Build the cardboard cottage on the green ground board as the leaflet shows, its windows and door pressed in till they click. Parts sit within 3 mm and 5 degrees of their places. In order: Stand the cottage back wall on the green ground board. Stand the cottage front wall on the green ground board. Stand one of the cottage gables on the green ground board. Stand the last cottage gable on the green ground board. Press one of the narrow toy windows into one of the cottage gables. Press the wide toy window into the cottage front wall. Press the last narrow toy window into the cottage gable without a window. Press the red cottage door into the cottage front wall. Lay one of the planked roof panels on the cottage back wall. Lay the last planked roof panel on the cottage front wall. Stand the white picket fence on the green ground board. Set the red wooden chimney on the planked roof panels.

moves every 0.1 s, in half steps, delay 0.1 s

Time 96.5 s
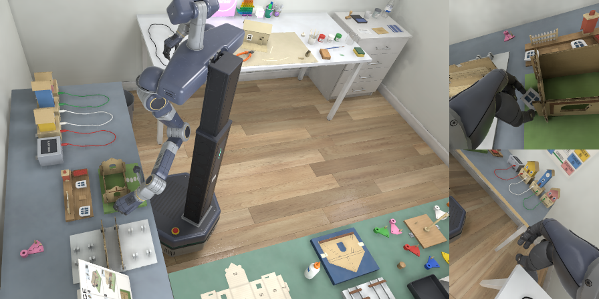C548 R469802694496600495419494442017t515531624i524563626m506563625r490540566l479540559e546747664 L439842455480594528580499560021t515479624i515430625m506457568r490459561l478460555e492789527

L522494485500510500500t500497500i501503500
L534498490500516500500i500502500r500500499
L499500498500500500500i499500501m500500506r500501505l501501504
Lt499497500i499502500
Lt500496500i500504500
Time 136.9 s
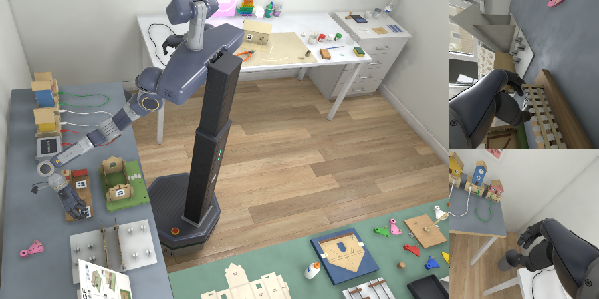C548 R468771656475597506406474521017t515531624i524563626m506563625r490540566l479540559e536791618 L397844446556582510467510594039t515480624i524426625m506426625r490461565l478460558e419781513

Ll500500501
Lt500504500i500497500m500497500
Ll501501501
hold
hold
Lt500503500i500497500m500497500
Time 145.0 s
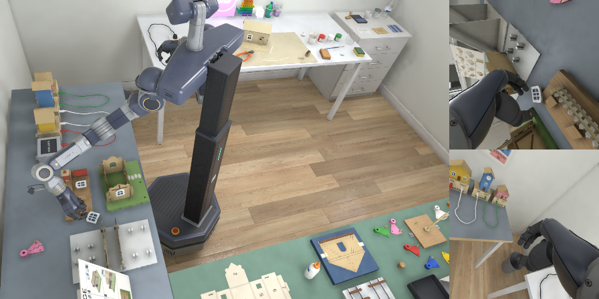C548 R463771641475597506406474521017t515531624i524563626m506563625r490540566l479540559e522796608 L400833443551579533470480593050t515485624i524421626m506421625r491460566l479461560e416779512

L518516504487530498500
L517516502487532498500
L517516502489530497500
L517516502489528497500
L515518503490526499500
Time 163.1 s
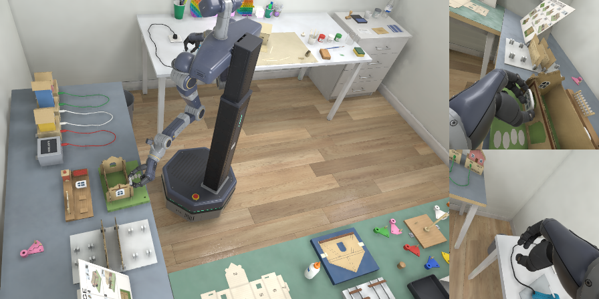C548 R495793707475597507406474524017t515531624i524563626m506563625r490540566l479540559e553818672 L445834484420548464453489588031t515482625i524424626m506448624r490459561l479460555e511814594

hold
hold
L499502498496500509500t501496499i499504499m500499500
L499504498492500518500
L499504498491500521500t501497500m500499501l500500501
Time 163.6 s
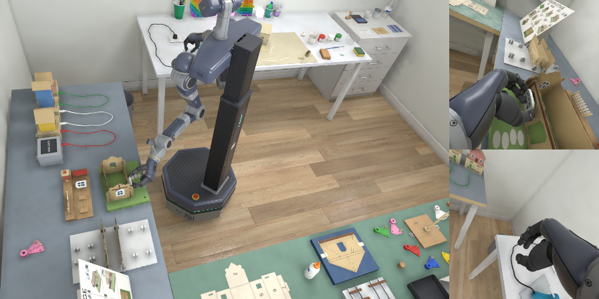C548 R495793707475597507406474524017t515531624i524563626m506563625r490540566l479540559e553818672 L445834483417542463454488588031t515482624i524424625m506448624r490459561l479460555e512813595

L499504498491500521500t500497500i500503500r500500501
L499504498491500521500
L499504498491500521500t500497500i500502500r500500502l500500501
L497504499491500521500t500497500i500502500m500501500
L497504499493500520500
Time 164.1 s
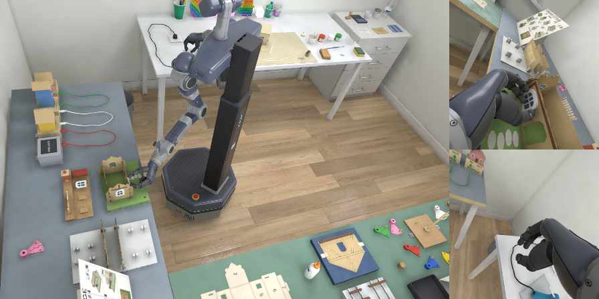C548 R495793707475597507406474524017t515531624i524563626m506563625r490540566l479540559e553818672 L444834483411521460457487589028t515480625i524427625m506448625r490459563l478460557e514812595

L499504498496500514500t500497500i500502500
L499502498l501500501
Lt500497500i500502500m500501501
hold
hold
Lt500501500i500498500m500493501r500500501
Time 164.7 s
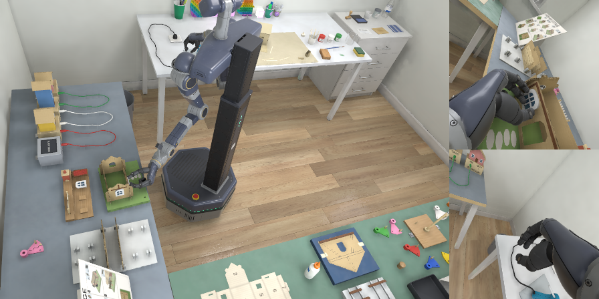C548 R495793707475597507406474524017t515531624i524563626m506563625r490540566l479540559e553818672 L444834483410515460458486589023t515478625i524429625m506449625r490459564l479460558e515812595

Lt500505500i500494500m500484501r500500502l500501501
Lt500508500i500492500m500473501l500500502
Lt500507500i500492500m500478500l500500502
Li500496500m500479499l500500501
Lm500485499
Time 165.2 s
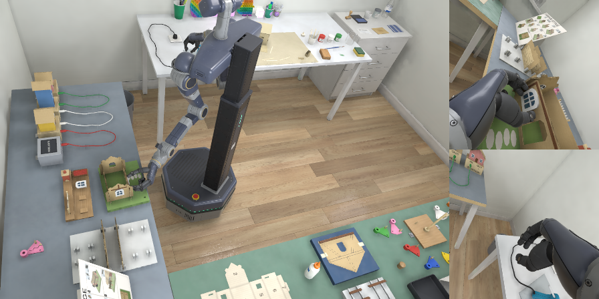C548 R495793707475597507406474524017t515531624i524563626m506563625r490540566l479540559e553818672 L444834483410515460458486589049t515485625i524420625m506422625r490459566l479461560e515812595

Lm500493500
Lm500502501
Lm500506501
Lt500500499
hold
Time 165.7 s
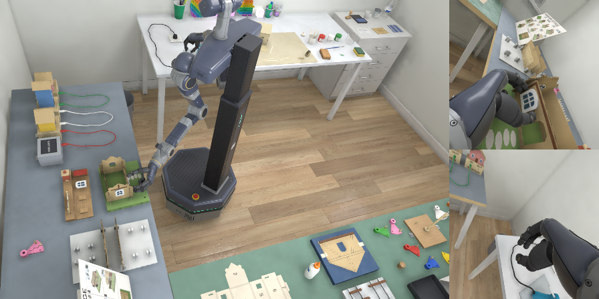C548 R495793707475597507406474524017t515531624i524563626m506563625r490540566l479540559e553818672 L444834483410516460458486589051t515486625i524420625m506420625r490459566l479461560e515812595

hold
hold
L516490505
L529478511t500500501
L531458515
L525442511499500498500
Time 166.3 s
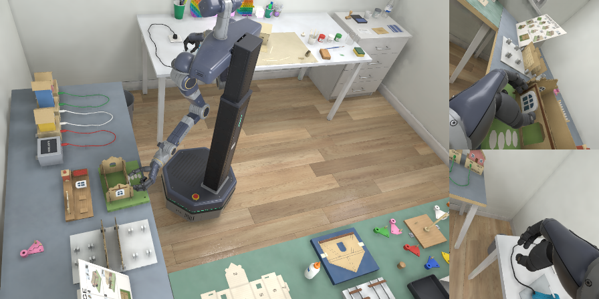C548 R495793707475597507406474524017t515531624i524563626m506563625r490540566l479540559e553818672 L448831485410516460458486589051t515486624i524420625m506420625r490459566l479461560e520810597

L504440511497502495500
L483446510493506492500
L466454510491508489500
L455460509491508484500
L442454515488510479500
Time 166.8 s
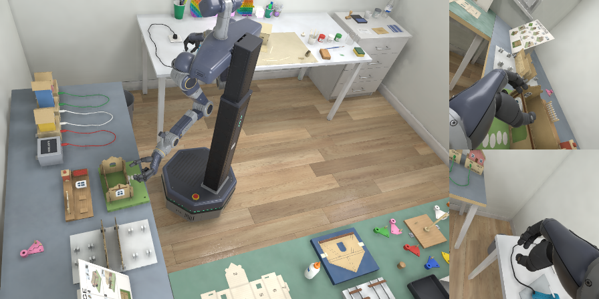C548 R495793707475597507406474524017t515531624i524563626m506563625r490540566l479540559e553818672 L445817488410521463461493592051t515486625i524420625m506420625r490459566l479461560e519810598

L429448522484514477500
L427446525482518476500
L431450528481520474500e494514462
L437454531480522477500
L444460534481524479500
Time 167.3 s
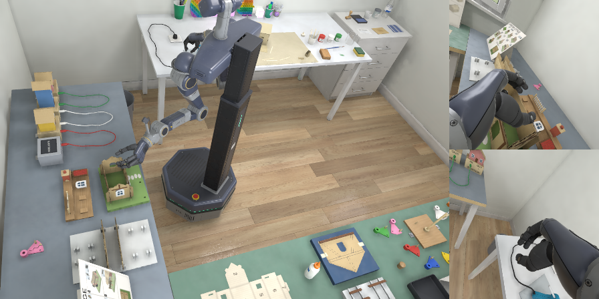C548 R495793707475597507406474524017t515531624i524563626m506563625r490540566l479540559e553818672 L426804495411536472476516596051t515486625i524420625m506420625r490459566l479461560e514813590

L449464536481524479500
L453468538479524480500
L460472539480524481500
L464474541480526481500
L466478542480526481500
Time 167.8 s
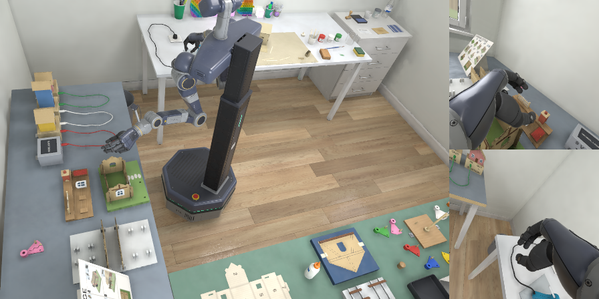C548 R495793707475597507406474524017t515531624i524563626m506563625r490540566l479540559e553818672 L413796506414549484503536593051t515486625i524420625m506420625r490459566l479461560e512815583

L471482542479526484500t500496500i500504500m500504500
L476484543479528484500t500488500i500512500m500512500
L478486547482528485500t500488500i500512500m500512500
L481490548482528485500t500488500i500512500m500512500
L484492546480530486500t500496499i499502499m500502499l500500499
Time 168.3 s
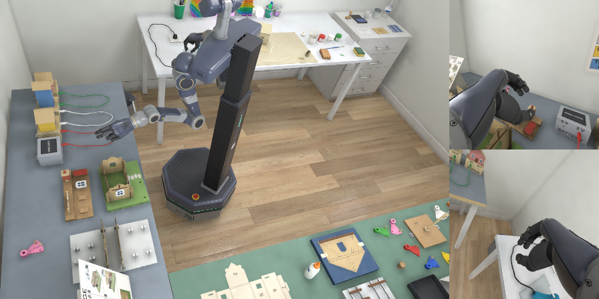C548 R495793707475597507406474524017t515531624i524563626m506563625r490540566l479540559e553818672 L406792519420560495532550581029t515475625i524432626m506432626r490459566l479461560e510816580

L487494546480530486500t500498500i500503500m500503500l500500499
L489496550483530487500t500498499m500502499
L492498551483530487500t500494498i500505499m500504499r500500498l500500499
L494500550483530487500t500498500i500501500m500501500r500501500l500500501
L496502550481532488500t500496500i499502500m500502500r500500499l500500499
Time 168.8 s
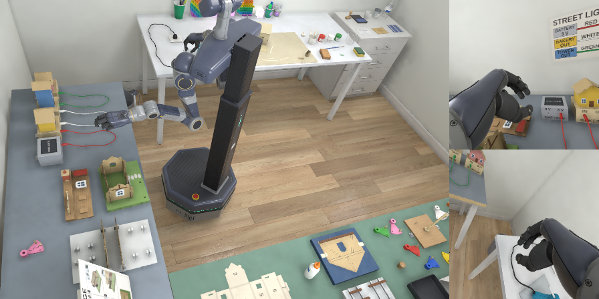C548 R495793707475597507406474524017t515531624i524563626m506563625r490540566l479540559e553818672 L403791533429570505559556558016t515468623i524437625m506437624r491459565l479461559e508817578

L499504551482532489500t500502500i500499500m500499500r500500501l500500501
L501506550484532488500t500502500m500499500
L502506552484530488500i500499500
L503508554484532488500t500501501m500500501
L505510554484532488500
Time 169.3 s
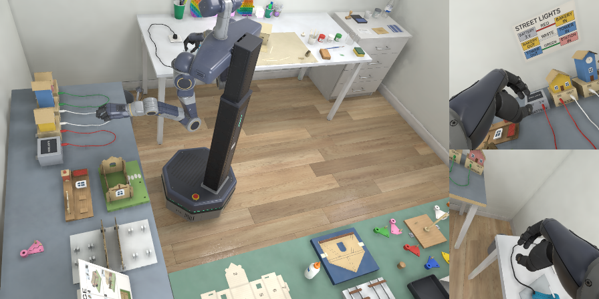C548 R495793707475597507406474524017t515531624i524563626m506563625r490540566l479540559e553818672 L403793547439579512578556529018t515470624i523437625m506436625r491460565l478461560e505818577

L506510552484532488500
L507512553487532489500
L510514554487532489500
L513514555485534490500
L513514555485534490500
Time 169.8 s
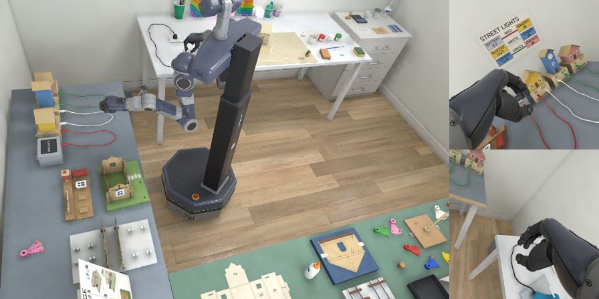C548 R495793707475597507406474524017t515531624i524563626m506563625r490540566l479540559e553818672 L406797562452586516587549496018t515470625i523437625m506437626r491460565l478461560e502818576

L513516555487532489500
L514518557487532489500
L514516554487532489500
L516516548488530491500
L514514540492526493500
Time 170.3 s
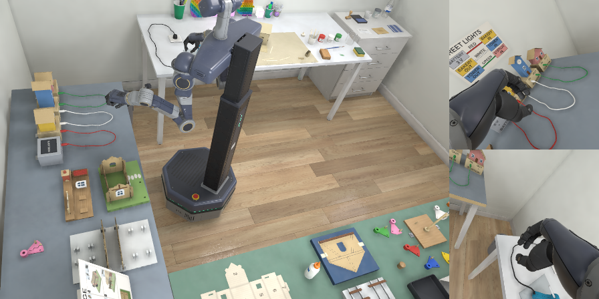C548 R495793707475597507406474524017t515531624i524563626m506563625r490540566l479540559e553818672 L410802578466593517585538463018t515470625i523437625m506437626r491460565l478461560e498818576

L509508525495516496500
hold
hold
hold
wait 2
B500504505
